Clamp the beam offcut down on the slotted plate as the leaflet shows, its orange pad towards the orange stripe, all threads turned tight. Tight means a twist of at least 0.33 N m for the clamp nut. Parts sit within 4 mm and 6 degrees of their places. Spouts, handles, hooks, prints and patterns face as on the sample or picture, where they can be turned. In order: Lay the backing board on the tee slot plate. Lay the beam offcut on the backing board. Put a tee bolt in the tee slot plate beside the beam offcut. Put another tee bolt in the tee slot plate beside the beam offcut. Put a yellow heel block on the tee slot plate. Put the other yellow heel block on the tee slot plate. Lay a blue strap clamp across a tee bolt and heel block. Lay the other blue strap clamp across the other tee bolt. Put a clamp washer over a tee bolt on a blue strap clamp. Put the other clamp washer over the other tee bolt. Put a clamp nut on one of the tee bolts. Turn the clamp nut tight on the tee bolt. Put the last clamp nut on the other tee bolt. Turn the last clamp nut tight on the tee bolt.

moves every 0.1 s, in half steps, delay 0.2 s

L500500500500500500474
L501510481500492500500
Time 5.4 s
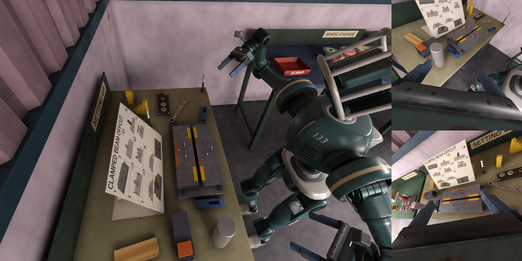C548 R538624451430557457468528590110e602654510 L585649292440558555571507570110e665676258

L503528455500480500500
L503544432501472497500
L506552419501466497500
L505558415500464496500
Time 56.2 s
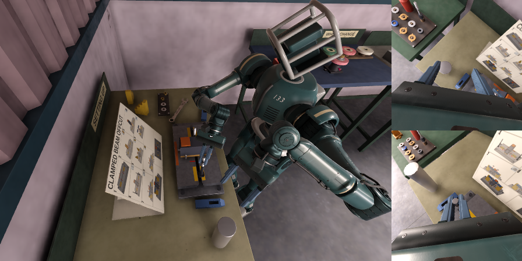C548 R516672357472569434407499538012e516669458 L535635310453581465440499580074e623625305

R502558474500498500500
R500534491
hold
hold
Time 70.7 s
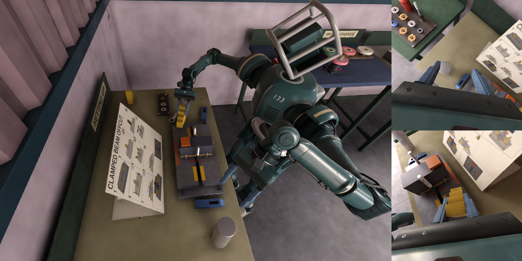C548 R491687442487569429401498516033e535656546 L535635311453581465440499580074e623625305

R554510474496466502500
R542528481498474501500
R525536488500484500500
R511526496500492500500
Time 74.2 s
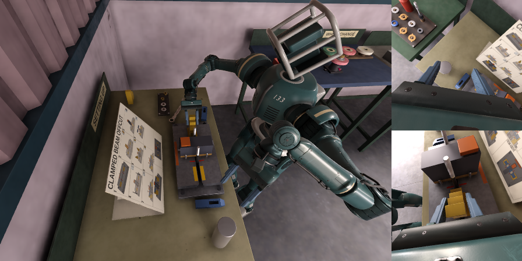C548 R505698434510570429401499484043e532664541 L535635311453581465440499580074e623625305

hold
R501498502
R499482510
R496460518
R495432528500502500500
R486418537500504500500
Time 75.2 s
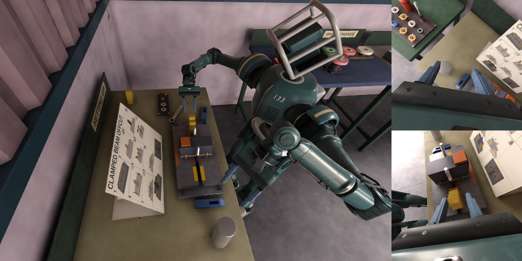C548 R498681444505570429400499492043e535656546 L535635311453581465440499580074e623625305

R399504544500538500500
R399506544500538500500
R399506544500536500500
R399506544500536500500
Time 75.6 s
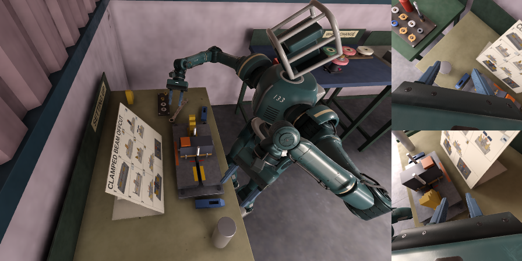C548 R477681454486570430402499519043e536654547 L535635311453581465440499580074e623625305

R400506546500538500500
R400506546500538500500
R398504547500536500500
R398504547501538502500
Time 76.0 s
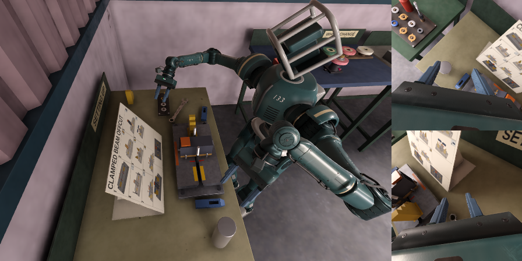C548 R455682464468570436411500545043e533656544 L535635311453581465440499580074e623625305

R401506548501538502500
R405506548500538500500
R411504549500538500500
R416504551503538501500
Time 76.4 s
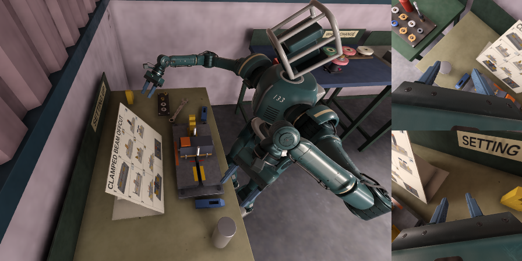C548 R434683475452570447426500567043e527658538 L535635311453581465440499580074e623625305

R422504552503536501500
R431506552501536502500
R446506555500538500500
R458506557502538499500
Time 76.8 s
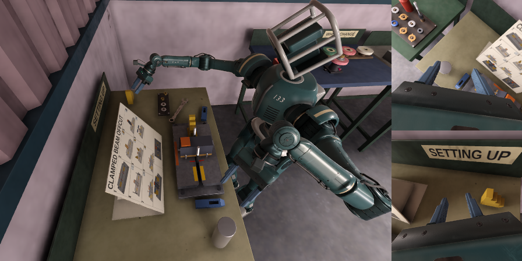C548 R418684484441571461444499583043e521659530 L535635311453581465440499580074e623625305

R467512560502538499500
R471522555503536501500
R475536541502526499500
R477540524500516500500
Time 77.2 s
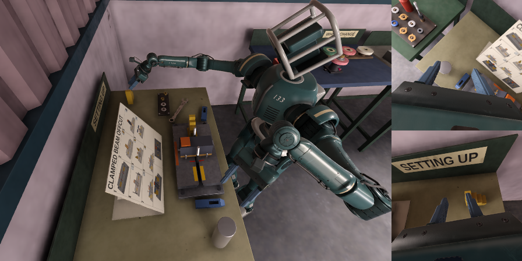C548 R408687498432571481472499596043e518658526 L535635311453581465440499580074e623625305

R485528510
hold
hold
hold
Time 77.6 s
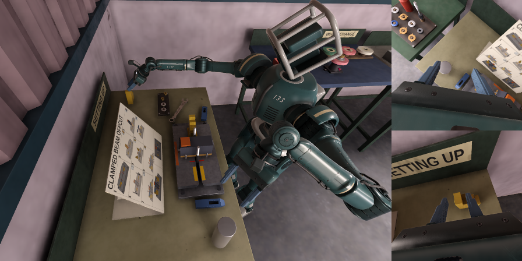C548 R404693503431571488482499598043e516659522 L535635311453581465440499580074e623625305

R490520499501502502497
R480540497
R479544495501500502500
R485532497
R493518499
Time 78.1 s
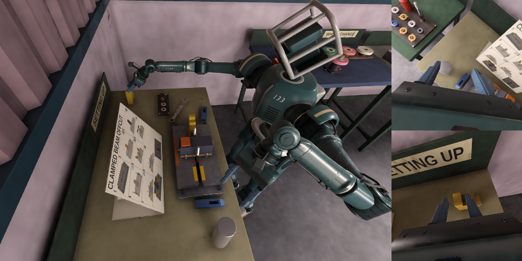C548 R403696503430571489483498599040e515660520 L535635311453581465440499580074e623625305

hold
hold
hold
R500500500500500500461
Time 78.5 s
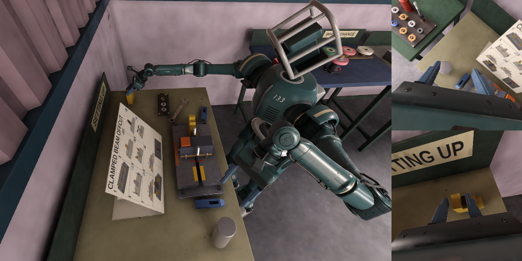C548 R400702502430570489483498598040e514661516 L535635311453581465440499580074e623625305

hold
hold
hold
hold
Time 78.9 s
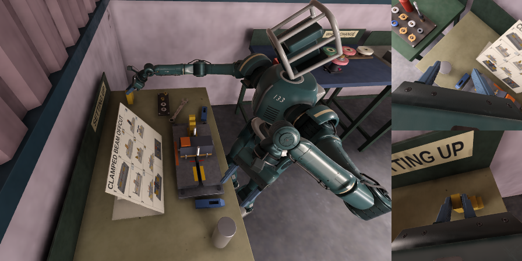C548 R400702502430570489483498598021e514661516 L535635311453581465440499580074e623625305

hold
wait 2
R504478495
R511456487501498497500
R531440460501496493500
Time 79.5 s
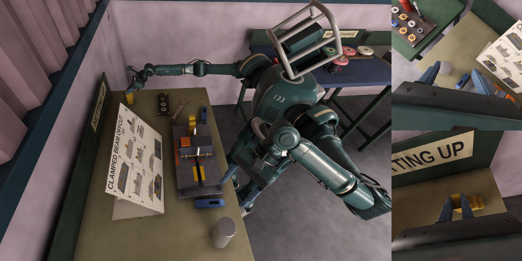C548 R400702502430570489483498598019e514661516 L535635311453581465440499580074e623625305

R555432433503494489500
R567442419504490486500
R566448420504490486500
R566454420506490485500
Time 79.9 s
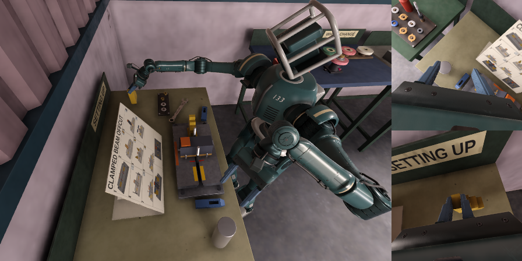C548 R409693492437577488480499598019e515659520 L535635311453581465440499580074e623625305

R566452418506490485500
R564454414504492486500
R564456412505492488500
R561458412504492491500
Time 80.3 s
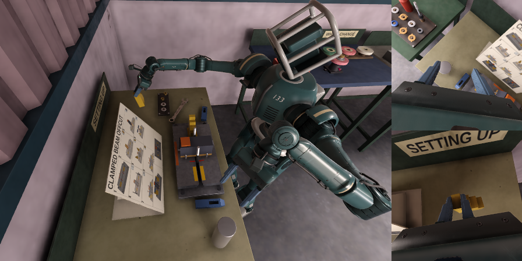C548 R422685475448584487473499596019e514656521 L535635311453581465440499580074e623625305

R559460413505494493500
R558462411503496494500
R556462407502496495500
R555464406503496496500
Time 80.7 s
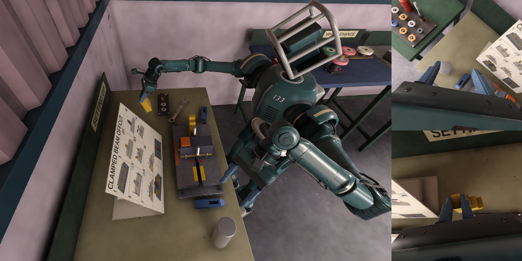C548 R435679457455589487469498595019e511654515 L535635311453581465440499580074e623625305

R553466406503498496500
R552468407503498496500
R552470407
R549472407
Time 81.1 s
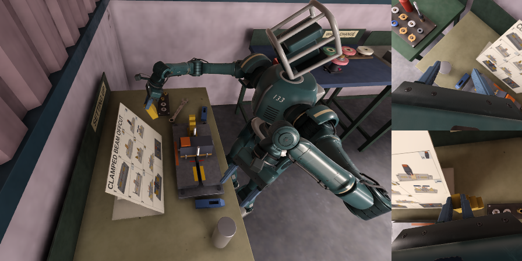C548 R446673437459590487468499595019e507652503 L535635311453581465440499580074e623625305

R549474407
R546474406
R548474405503500501500
R549474407
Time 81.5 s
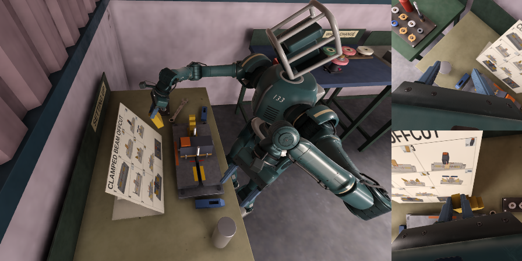C548 R456668416459590487467499594019e505650489 L535635311453581465440499580074e623625305

R552478407502500504500
R553480409500502504500
R555482410500502504500
R559484413498502505500
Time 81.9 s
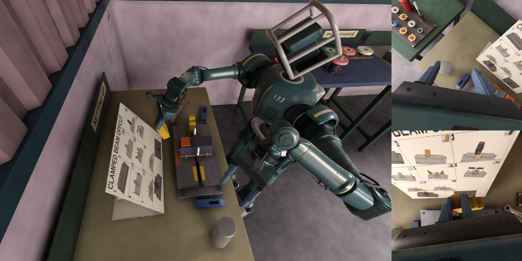C548 R466665396458590487468498595019e506646472 L535635310453581465440499580074e623625305

R564490414499502507500
R569496418499504510500
R574502427497506511500e529488441
R581512439496508514500e527492453
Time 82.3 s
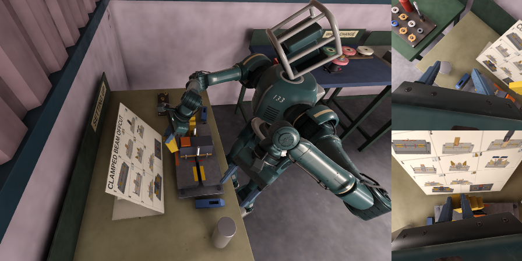C548 R477663379454588487469498595019e511643456 L535635310453581465440499580074e623625305

R587522454496510518500e521486463
R589534471495510521500e519480471
R586544487496510523500e515478478
R581556494497512520500e522480470
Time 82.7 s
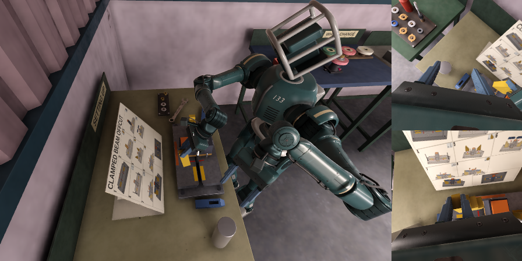C548 R494667365444582486475499597019e516641445 L535635310453581465440499580074e623625305

R572562494498512517500e529492461
R551560497501508513500e524512469
R527546499500504509500
R511524503
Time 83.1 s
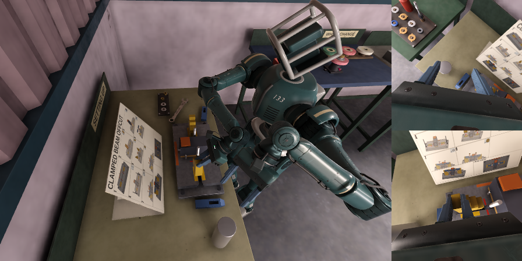C548 R513681362431571488483500599019e521638439 L535636310453581465440499580074e623625305

hold
R503494501
hold
hold
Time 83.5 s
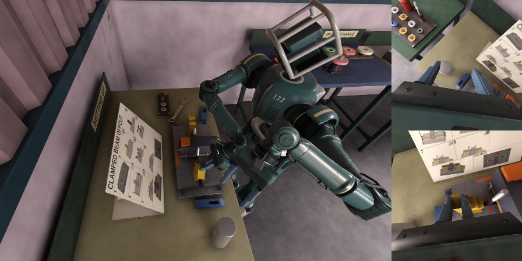C548 R515686362429570489484500599019e523641436 L535635310453581465440499580074e623624305

hold
R501492502
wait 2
R504494503
hold
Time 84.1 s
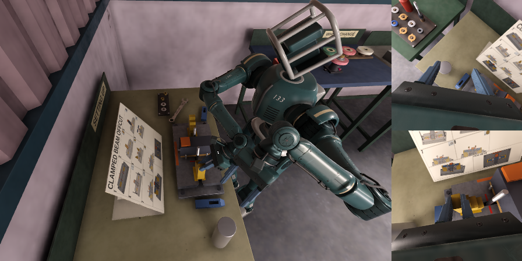C548 R515686362429570489484500599019e523641436 L535635310453581465440499580074e623625305

hold
R501496502502500504500
R500500500
R500504500
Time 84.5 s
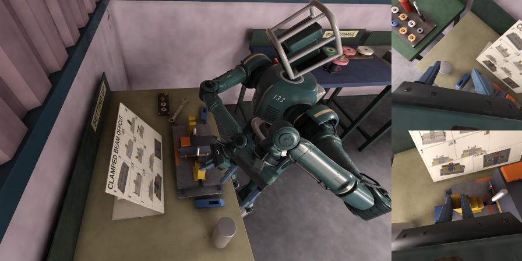C548 R515686362429570489484500599019e522641436 L535635310453581465440499580074e623625305

R500506500
R501506502
R503506501
R503506501
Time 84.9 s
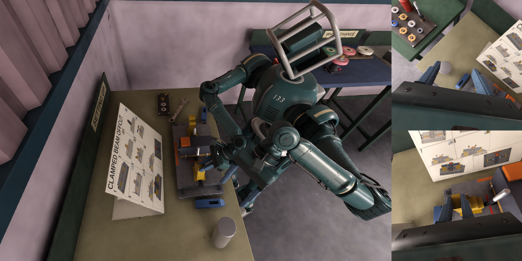C548 R514688362428569489484500599019e523642436 L535635310453581465440499580074e623625305

R503504501
R503502501
R503500501
hold
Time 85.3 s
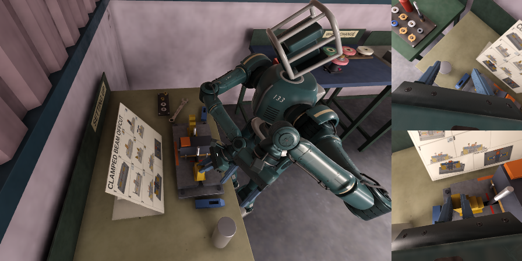C548 R514690362428569489484500599019e523643436 L535635310453581465440499580074e623625305

hold
R503496501
hold
R500496500
R500496500501500502500
R503496501
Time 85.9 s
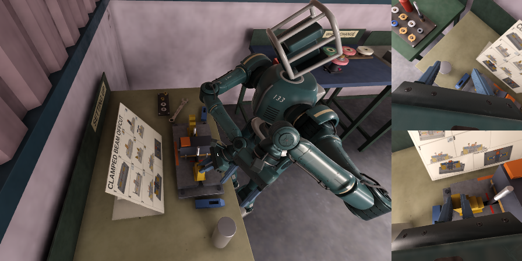C548 R515690362428569489484499599019e523644436 L535635310453581465440499580074e623625305

R503494501501500502500
hold
hold
R501496502501500502510
R500500500500500500500
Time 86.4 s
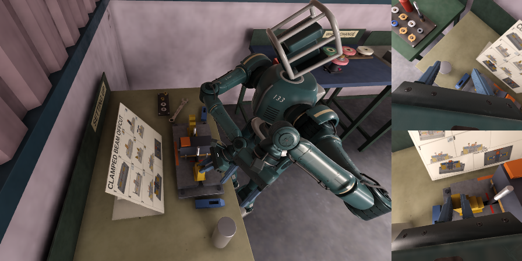C548 R515690362428569489484499599019e523643436 L535635310453581465440499580074e623625305

hold
hold
hold
hold
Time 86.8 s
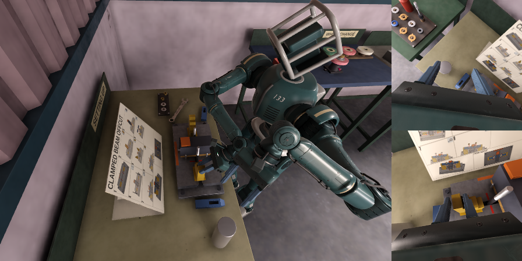C548 R515690362428569489484500599029e523643436 L535635311453581465440499580074e623624305

hold
hold
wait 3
R508480502 L500532512500510500480
R514458508 L497568524499520503500
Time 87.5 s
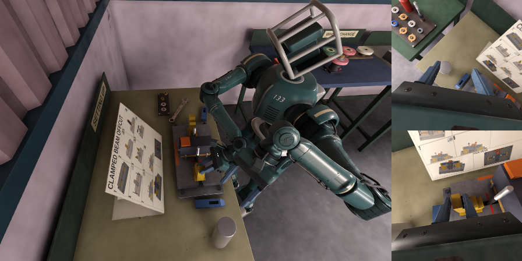C548 R515691362428569489484499599029e523644436 L535635311453581465440499580074e623625305

R503440530500496500500e480446525 L496590534497526504500
R485434556500488500500e458432560 L492594539498528505500
R468436575500484500500e448446584 L488594545497526506500
R460446581500482500500 L489594547498524508500
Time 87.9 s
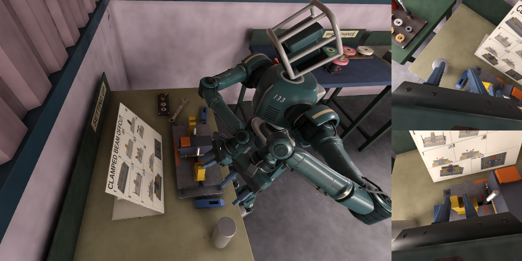C548 R516681366429569487482499598029e521638438 L534650316447580471452499588054e628630304

R457450583500482500500 L491594546498524508500
R457450583500482500500 L493596545498524508500
R457448583500482500500 L496594543498524508500
R459448582500482500500 L502596540499522507500
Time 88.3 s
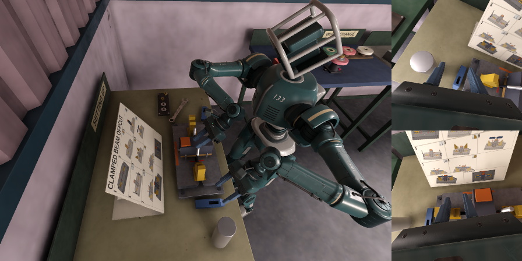C548 R508669383431569477468500595029e510629459 L532670326438576480469500595054e632636304

R459450582502482499500 L512596534499518507500
R459450582502482499500 L523596529499514507500
R459450582500482500500 L526596522499512507500
R459450582500480500500 L523594517498510505500
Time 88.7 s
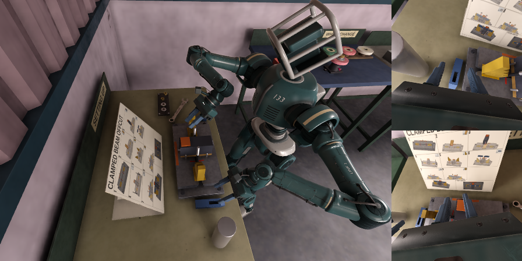C548 R498658401435569468456500590029e506625485 L533691334431572489483500599054e635642304

R458450581500480500500 L511580508499506503500e491514500
R458450581500482500500 L497560504
R459450582500482500500 L494532501
R460450581500482500500 L500512500500500500500
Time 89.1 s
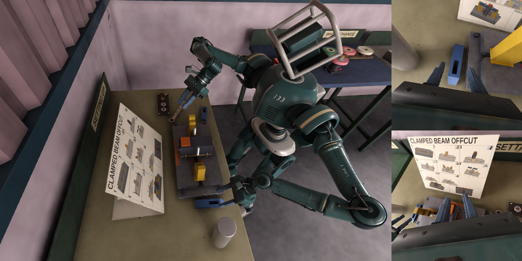C548 R489647419440569459443500582029e510625511 L537710337429570493489500599054e637647304

R464454572500484500500
R472462557500486500500
R483480532 L499500498
R494494510
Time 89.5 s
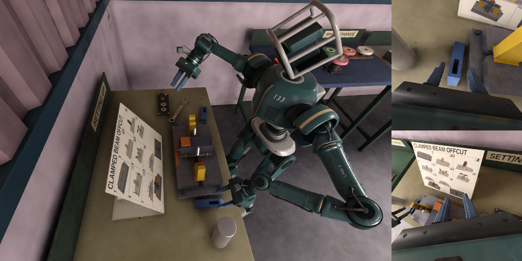C548 R481637436446569452433500575029e519628530 L536712337428569493490500599054e635648304

R500500500500500500500
hold
L498504501
L491522500
